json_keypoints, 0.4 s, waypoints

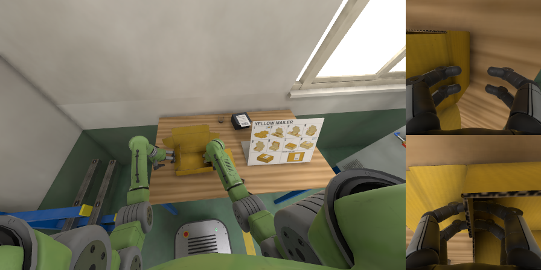R 511 -114 5, 23 1 -97, -1 100 1, 0, tips 18 -8 130, 18 6 130, -18 7 129, -18 -8 129. L 504 154 63, 6 -36 -93, -2 93 -37, 42, tips 18 30 131, 18 -27 130, -18 -30 130, -18 30 131. Base. Head -7 53. Camera 107 -9 827, 60 -8 -80, -12 -99 0
{"right": {"points": [483.4, -114.6, 122.3, 510.9, -123.9, 5.4, 510.8, -103.9, 5.5], "thumb": [18.5, -8.1, 129.7], "index": [18.4, 5.8, 130.3], "middle": [-18.4, 7.1, 129.1], "ring": [-18.4, -7.6, 129.4]}, "left": {"points": [496.0, 197.2, 174.6, 503.1, 182.3, 51.8, 504.3, 124.8, 74.4], "thumb": [18.2, 30.5, 130.8], "index": [18.4, -27.3, 130.1], "middle": [-18.4, -29.9, 130.3], "ring": [-18.4, 30.0, 130.6]}, "base": [0.0, 0.0, 0.000], "head": [-0.124, 0.921]}

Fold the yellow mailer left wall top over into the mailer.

{"right": {"points": [482.4, -113.9, 120.6, 510.7, -123.1, 3.9, 510.5, -103.1, 4.0], "thumb": [18.4, 4.8, 121.4], "index": [17.4, -14.2, 116.3], "middle": [-19.4, -16.8, 109.1], "ring": [-19.4, 16.6, 109.3]}, "left": {"points": [496.2, 133.9, 174.9, 504.4, 125.7, 52.5, 505.3, 74.4, 67.7], "thumb": [18.2, 24.5, 130.8], "index": [18.4, -22.4, 130.5], "middle": [-18.4, -24.9, 131.0], "ring": [-18.4, 25.0, 130.6]}, "base": [-0.1, 0.0, 0.000], "head": [-0.123, 0.921]}
